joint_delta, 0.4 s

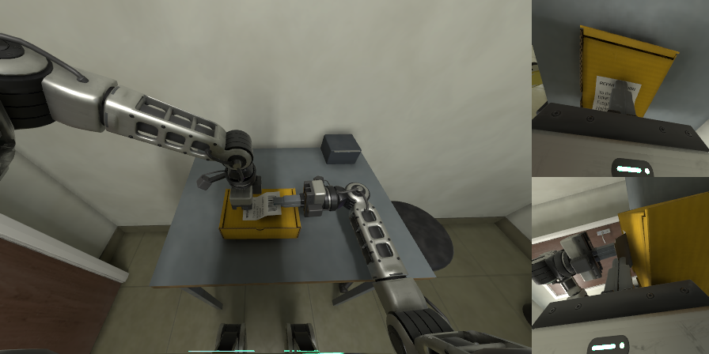R joints 9 9 -6 89 -87 86 -173, 397 -34 896, -1 99 -11, 0 -11 -99, 0. L joints 101 18 -123 104 -89 59 -6, 397 54 880, 4 -1 -100, 100 1 4, 0. Torso joints 438. Base. Head 0 48. Camera 118 0 1310, 67 0 -74, 0 -100 0

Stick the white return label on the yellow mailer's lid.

R501501499500501499500520 L495500495497496497499500 B500500500
